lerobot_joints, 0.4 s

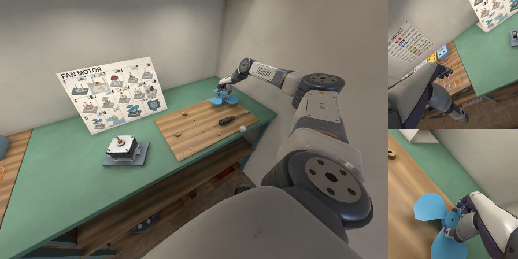R joints 92 74 -100 60 115 -51 -34, 582 -609 65, 0 0 -100, 98 20 0, 24, tips 15 21 124, 15 74 125, 6 45 63, -10 43 56, -22 41 51. L joints 93 96 -54 126 94 -90 31, 381 400 286, 0 0 -100, -100 0 0, 96, tips 15 12 123, 21 -106 124, 4 -106 125, -13 -107 122, -28 -104 102. Torso joints 600. Base. Camera 115 -48 511, 55 -40 -73, -59 -81 0
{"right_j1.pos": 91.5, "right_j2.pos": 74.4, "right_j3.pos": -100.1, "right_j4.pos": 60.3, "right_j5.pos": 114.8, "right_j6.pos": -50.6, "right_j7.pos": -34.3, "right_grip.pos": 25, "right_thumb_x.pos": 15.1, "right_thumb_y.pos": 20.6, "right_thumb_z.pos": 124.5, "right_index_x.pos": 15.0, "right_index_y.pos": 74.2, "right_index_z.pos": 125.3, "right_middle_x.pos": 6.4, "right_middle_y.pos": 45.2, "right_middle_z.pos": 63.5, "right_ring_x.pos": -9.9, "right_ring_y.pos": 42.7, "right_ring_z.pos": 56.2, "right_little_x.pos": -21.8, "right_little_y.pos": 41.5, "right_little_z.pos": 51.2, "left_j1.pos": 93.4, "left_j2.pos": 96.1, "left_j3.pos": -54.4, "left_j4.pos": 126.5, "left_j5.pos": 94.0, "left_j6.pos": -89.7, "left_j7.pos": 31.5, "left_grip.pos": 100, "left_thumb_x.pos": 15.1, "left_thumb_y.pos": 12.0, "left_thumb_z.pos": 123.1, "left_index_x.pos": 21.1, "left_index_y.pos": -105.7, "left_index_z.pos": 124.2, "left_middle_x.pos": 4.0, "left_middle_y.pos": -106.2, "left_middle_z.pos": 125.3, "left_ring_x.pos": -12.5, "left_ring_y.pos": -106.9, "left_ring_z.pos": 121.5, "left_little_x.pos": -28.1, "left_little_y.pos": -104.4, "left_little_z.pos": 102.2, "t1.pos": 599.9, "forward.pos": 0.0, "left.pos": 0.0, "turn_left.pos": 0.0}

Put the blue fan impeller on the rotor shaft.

{"right_j1.pos": 104.2, "right_j2.pos": 78.1, "right_j3.pos": -104.1, "right_j4.pos": 82.5, "right_j5.pos": 96.5, "right_j6.pos": -53.5, "right_j7.pos": -5.3, "right_grip.pos": 9, "right_thumb_x.pos": 16.1, "right_thumb_y.pos": 32.2, "right_thumb_z.pos": 122.5, "right_index_x.pos": 15.9, "right_index_y.pos": 63.7, "right_index_z.pos": 123.3, "right_middle_x.pos": 6.4, "right_middle_y.pos": 44.6, "right_middle_z.pos": 63.1, "right_ring_x.pos": -10.1, "right_ring_y.pos": 42.2, "right_ring_z.pos": 56.5, "right_little_x.pos": -21.4, "right_little_y.pos": 41.5, "right_little_z.pos": 51.4, "left_j1.pos": 93.3, "left_j2.pos": 96.1, "left_j3.pos": -54.5, "left_j4.pos": 126.5, "left_j5.pos": 93.9, "left_j6.pos": -89.6, "left_j7.pos": 31.5, "left_grip.pos": 100, "left_thumb_x.pos": 15.1, "left_thumb_y.pos": 12.0, "left_thumb_z.pos": 123.1, "left_index_x.pos": 21.1, "left_index_y.pos": -105.7, "left_index_z.pos": 124.2, "left_middle_x.pos": 4.0, "left_middle_y.pos": -106.2, "left_middle_z.pos": 125.3, "left_ring_x.pos": -12.5, "left_ring_y.pos": -106.9, "left_ring_z.pos": 121.5, "left_little_x.pos": -28.1, "left_little_y.pos": -104.4, "left_little_z.pos": 102.2, "t1.pos": 600.4, "forward.pos": 0.0, "left.pos": 0.0, "turn_left.pos": 0.0}
